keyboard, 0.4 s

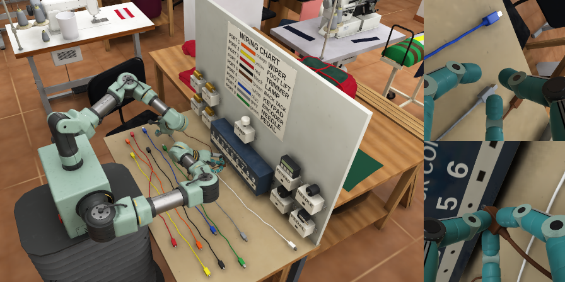R 67 1198 1147, 76 59 28, -56 81 -18, 10, tips 0 -12 145, 13 3 144, -12 3 143. L -233 1181 1386, -44 66 61, -40 -75 53, 24, tips 0 14 146, 20 -11 146, -20 -12 146. Base. Camera 1287, 2 68 74, 100 -2 0

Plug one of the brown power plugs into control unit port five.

R> d13 f14 w18 k1 q6 j1 x3 L> d13 f3 w7 i1 j1 x1
